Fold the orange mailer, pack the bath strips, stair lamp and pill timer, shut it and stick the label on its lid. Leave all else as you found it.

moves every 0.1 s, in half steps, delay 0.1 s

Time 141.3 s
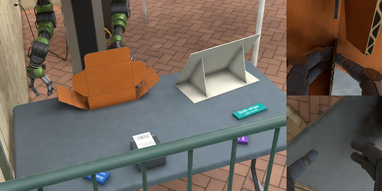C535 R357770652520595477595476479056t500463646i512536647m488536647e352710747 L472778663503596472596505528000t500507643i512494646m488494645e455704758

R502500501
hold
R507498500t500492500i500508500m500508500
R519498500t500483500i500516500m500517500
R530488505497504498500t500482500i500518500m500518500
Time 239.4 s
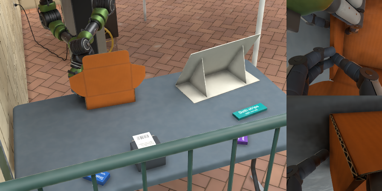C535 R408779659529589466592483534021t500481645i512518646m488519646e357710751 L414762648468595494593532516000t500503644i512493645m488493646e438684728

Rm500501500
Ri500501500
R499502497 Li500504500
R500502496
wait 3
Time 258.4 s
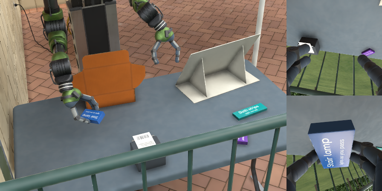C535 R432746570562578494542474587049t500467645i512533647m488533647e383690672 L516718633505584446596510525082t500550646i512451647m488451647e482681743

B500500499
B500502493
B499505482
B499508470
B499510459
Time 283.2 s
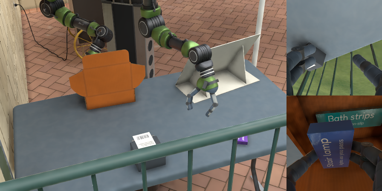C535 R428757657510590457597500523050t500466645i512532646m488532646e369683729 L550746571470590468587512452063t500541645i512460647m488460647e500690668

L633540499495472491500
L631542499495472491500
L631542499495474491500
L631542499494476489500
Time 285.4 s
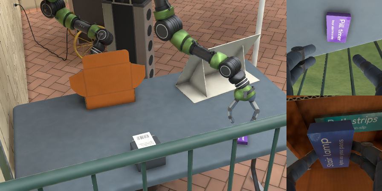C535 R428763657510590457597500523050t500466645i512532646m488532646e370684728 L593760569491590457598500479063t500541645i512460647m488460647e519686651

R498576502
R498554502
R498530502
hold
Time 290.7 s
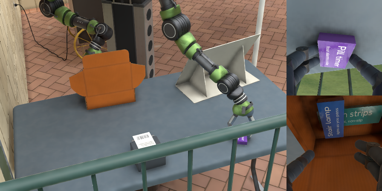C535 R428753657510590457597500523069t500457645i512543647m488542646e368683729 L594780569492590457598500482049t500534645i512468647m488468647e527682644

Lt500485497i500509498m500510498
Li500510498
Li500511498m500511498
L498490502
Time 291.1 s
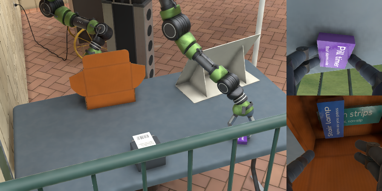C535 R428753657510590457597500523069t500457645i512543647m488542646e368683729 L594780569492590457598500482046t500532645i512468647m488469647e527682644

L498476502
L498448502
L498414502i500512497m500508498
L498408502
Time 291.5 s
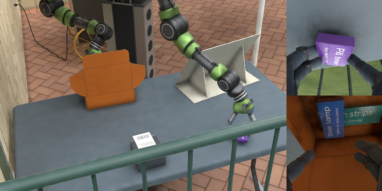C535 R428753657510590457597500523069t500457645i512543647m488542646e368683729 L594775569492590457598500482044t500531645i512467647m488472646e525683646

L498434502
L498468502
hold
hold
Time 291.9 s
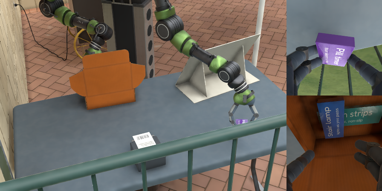C535 R428753658510590457597500523069t500457645i512543647m488542646e368683729 L594765569492590457598500482044t500531645i512468647m488472646e520685650

hold
L454488503502504500500i500513497m500505499
L408476503504506499500
L371468505506508497500
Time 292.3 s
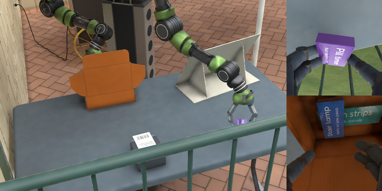C535 R428753657510590457597500523069t500457645i512543647m488542646e368683729 L591764569492590457598500481044t500531645i512468647m488472646e519686651

L363464504506510497500
L361464504504510497500
L363466502504510499500
L363466504506510499500
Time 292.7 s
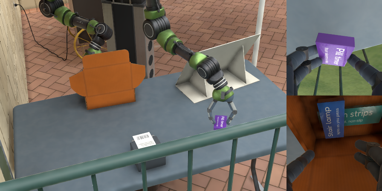C535 R428753657510590457597500523069t500457645i512543647m488542646e368683729 L568759569491592461597499476044t500531645i512468647m488472646e505689661

L363466502506510499500
L361466504506510499500
L361466504504510499500
L363466504504510499500
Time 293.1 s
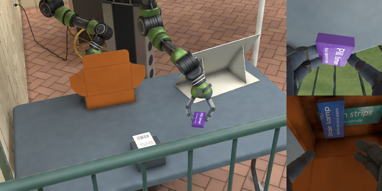C535 R428753657510590457597500523069t500457645i512543647m488542646e368683729 L544753569491593465596499471044t500531645i512468647m488472646e498690671

L363466502504510499500
L363466502506510499500
L363468502506510499500
L363468502506510499500
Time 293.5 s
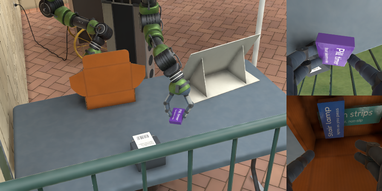C535 R428753658510590457597500523069t500457645i512543647m488542646e368683729 L521748570490594468594498465044t500531645i512468647m488472646e497689678

L361468502506512499500
L361468502506512499500
L369468503506510501500
L408478503
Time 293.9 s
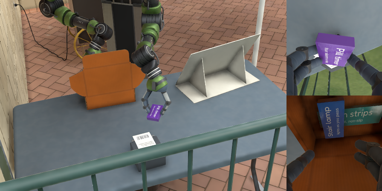C535 R428753658510590457597500523069t500457645i512543647m488542646e368683729 L498742570490595472592498460044t500531645i512468647m488472646e500689679

L450486501502504502500
hold
L496498501
hold
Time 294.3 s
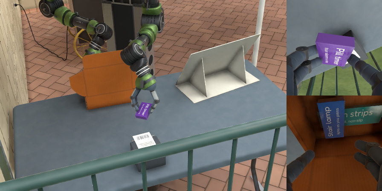C535 R428753657510590457597500523069t500457645i512543647m488542646e368683729 L489740570489596473591499458044t500531645i512468647m488472646e501689676

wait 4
L502500502
hold
hold
hold
L500498502
B496497504
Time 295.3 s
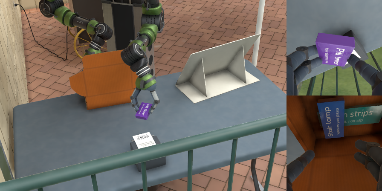C535 R428753657510590457597500523069t500457645i512543647m488542646e368683729 L489740570489596473591499458044t500531645i512468647m488472646e501689676

B488492513
R501498504 B479486524
B472480533
B465474541
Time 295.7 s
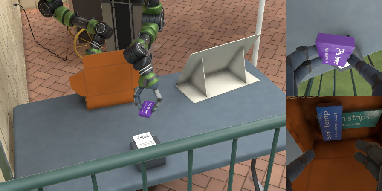C535 R429753661512590458596500527069t500457645i512543647m488542646e366683731 L493741576490596473592499461044t500531645i512468647m488472646e501689684

B459470548
B454466554
Li500514496 B451463559
B449461563
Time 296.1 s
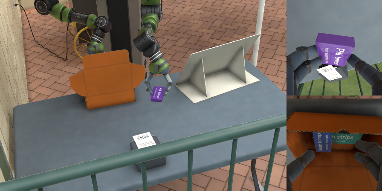C535 R430753680518590460592500540069t500457645i512543647m488542646e358683739 L506740605494596472597499475044t500531645i512468647m488472646e499689711

B448460564
B448459564
B449460562
B451462559
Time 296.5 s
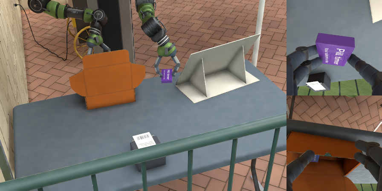C535 R428753703525590464582500557069t500457645i512543647m488542646e345683748 L517740644499596471600499494044t500531645i512468647m488472646e489689747

B454466555
B459470550
B465474543
B471479534
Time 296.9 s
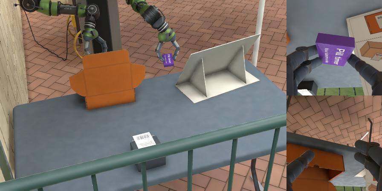C535 R422753723531590469571500570069t500457645i512543647m488542646e333683753 L519740681504596471599499511044t500531645i512468647m488472646e475689777

B479485525
B487491516
hold
hold
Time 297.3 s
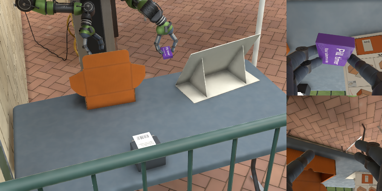C535 R417753732534590471565500576069t500457645i512543647m488542646e327683754 L518740698507596471598499519044t500531645i512468647m488472646e466689790

hold
hold
hold
hold
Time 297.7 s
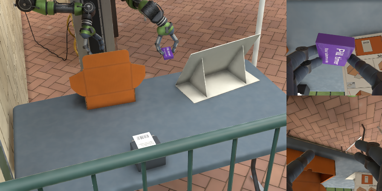C535 R418753731534590472565500576069t500457645i512543647m488542646e327683754 L519741697507596472598499519044t500531645i512468647m488472646e466689790

hold
R499508502e500508500 L499508502e500510500
R500524500e500524500 L500524500e500524500
R500542500e500540500 L500542500e500540500
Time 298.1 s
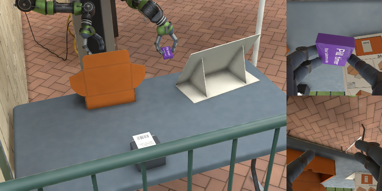C535 R418753732534590472565500576069t500457645i512543647m488542646e327683754 L519741697507596472598499519044t500531645i512468647m488472646e466690790

R500558500e502550501 L500556500e500550500
R499562502e503554499 L499562502e500554500
R499560502e503554499 L499560502e500554500
R499556502e500554500 L499556502e500554500
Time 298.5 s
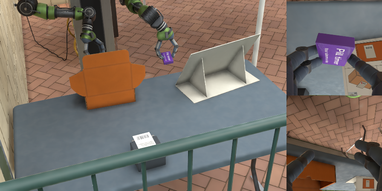C535 R418762732534590472565500576069t500457645i512543647m488542646e327691754 L519749697507596472598499519044t500531645i512468647m488472646e466697790

R499554502e500554500 L499552502e500554500
R499552502e500554500 L501550503e500554500
R499544502e498554499 L501544503e500554500
R499532502e497546501 L499532502e500546500
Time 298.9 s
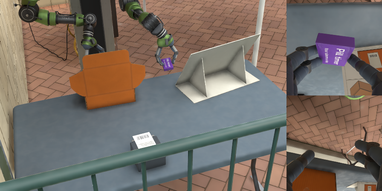C535 R418772732534590472565500576069t500457645i512543647m488542646e327700754 L519759697507596472598499519044t500531645i512468647m488472646e466706790

hold
hold
hold
hold
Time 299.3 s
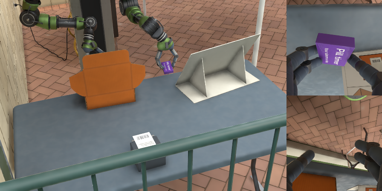C535 R418775732534590472565500576069t500457645i512543647m488542646e327706754 L519763697507596472598499519044t500531645i512468647m488472646e466712790

L464494483499494502500m500504500
L425488462496488503500
L397482447495488502500t500490498m500503500
L387476444491490500500i500513497
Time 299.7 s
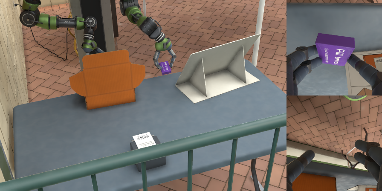C535 R418776732534590472565500576069t500457645i512543647m488542646e327706754 L514762695507596471598500522044t500531645i512468647m488472646e467712789

L386474446488496498500
L385474448486498497500
L385474448484500496500
L383478447484502496500
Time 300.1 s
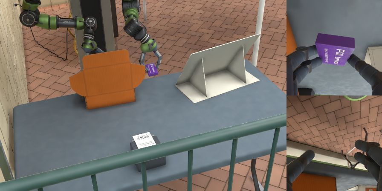C535 R418776732534590472565500576069t500457645i512543647m488542646e327706754 L495758685510594466596500526044t500531645i512468647m488472646e469712786

L383484447486504497500
L384490445488506498500
L384496445492504498500
L385500443496504500500
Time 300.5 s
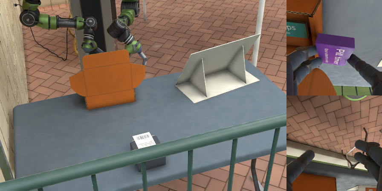C535 R418776732534590472565500576069t500457645i512543647m488542646e327706754 L475755676512590458597499525044t500531645i512468647m488472646e468712779

L384502441499504502500
L392504443503502504500
L423502461
L458500480
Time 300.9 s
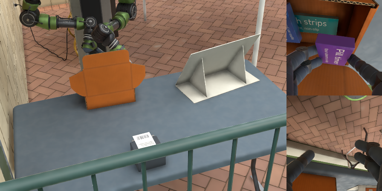C535 R418776732534590472565500576069t500457645i512543647m488542646e327706754 L456756665511589457597499523044t500531645i512468647m488472646e463711766

hold
hold
hold
hold
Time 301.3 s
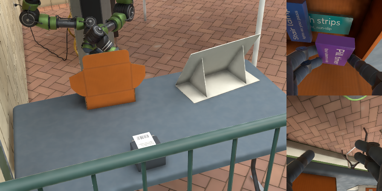C535 R418776732534590472565500576069t500457645i512543647m488542646e327706754 L451756663510590457597500523044t500531645i512468647m488472646e460710762

hold
hold
L504498502
hold
hold
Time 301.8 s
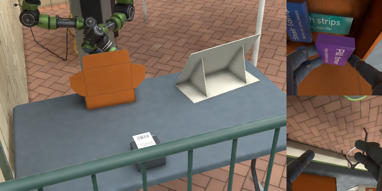C535 R418776732534590472565500576069t500457645i512543647m488542646e327706754 L451756663510590457597500523044t500531645i512468647m488472646e461710762

L501500503
hold
hold
L502530505
L502562508
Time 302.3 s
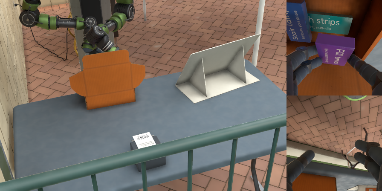C535 R418776732534590472565500576069t500457645i512543647m488542646e327706754 L451756663510590457597500523044t500531645i512468647m488472646e461710762

L502586508
L502588505
L501574503
L501554503
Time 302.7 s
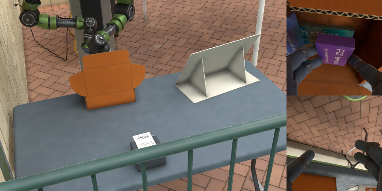C535 R418776732534590472565500576069t500457645i512543647m488542646e327706754 L451770663510590457597500523044t500531645i512468647m488472646e461710763

L501530503
hold
hold
hold
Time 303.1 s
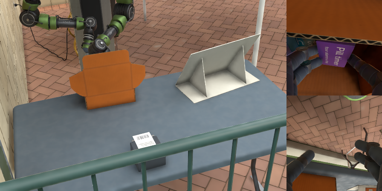C535 R418776732534590472565500576069t500457645i512543647m488542646e327706754 L451775664510590457597500523044t500531645i512468647m488472646e461710762

hold
Lt500495499i500506498m500501500
Lt500499500i500500501m500500501
Lt500501500i500499500m500498500
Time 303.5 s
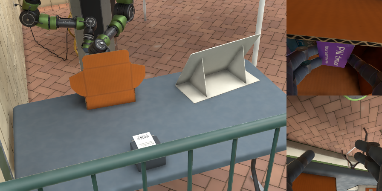C535 R418776732534590472565500576069t500457645i512543647m488542646e327706754 L451775664510590457597501523045t500531645i512467647m488472646e461710762

Lt500503500i500498500m500497500
Lt500504500i500497499m500496500
Lt500508500i500492500m500489501
Lt500508500m500485501
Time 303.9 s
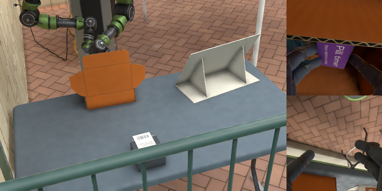C535 R418776732534590472565500576069t500457645i512543647m488542646e327706754 L451775664510590457597500523051t500535645i512464647m488470645e461710762

Li500496500m500489501
Lm500496500
hold
L499482502m500501500
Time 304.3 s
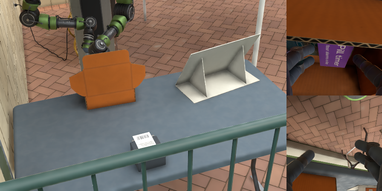C535 R418776732534590472565500576069t500457645i512543647m488542646e327706754 L451775664510590457597500523066t500542645i512459647m488458647e461710762

L499454502
L500430500
L502418501
L501414503
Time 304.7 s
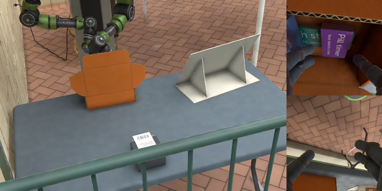C535 R418776732534590472565500576069t500457645i512543647m488542646e327706754 L451768663510590457597500523066t500542645i512459647m488459647e461710763

L501414503
L501428503
L502454501
hold
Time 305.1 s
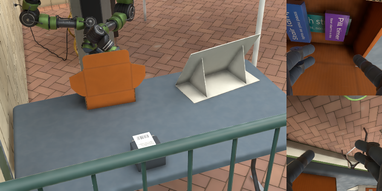C535 R418776732534590472565500576069t500457645i512543647m488542646e327706754 L451755664510590457597500523066t500542645i512459647m488459647e461710763

hold
L499498502
hold
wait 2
R493482462495498497500t500508500i500492500m500491500 L538486500504528514500t500491501i500508500m500508500
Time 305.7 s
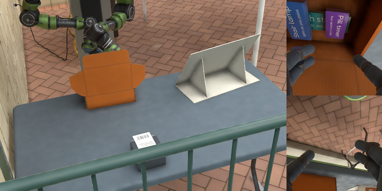C535 R418776732534590472565500576069t500457645i512543647m488542646e327706754 L451753663510590457597500523066t500542645i512459647m488459647e461710763

R482466423491498495500t500512500i500488500m500488500 L576472497507554526500t500488501i500512500m500512500
R474454396488498493500t500512500i500488500m500488500 L606462500498574533500t500488500i500512500m500512500
R472452386486498492500t500511500i500488500m500489500 L615462505484578530500t500499500i500501500m500501500
R472452383484496492500t500503500i500498500m500498500 L619464507466576525500t500495499i500504499m500504499
